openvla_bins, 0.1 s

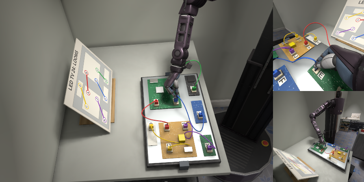R 193 24 1161, 39 87 31, -89 44 -11, 0, tips 12 35 106, 14 45 106, 5 38 53, -8 36 47, -18 35 42. Base. Camera 1040, -6 -62 -78

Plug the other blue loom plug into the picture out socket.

129 129 128 130 130 128 0 128 128 128 128 128 128 128 128 128 128 128 128 128 128 128 128 128 128
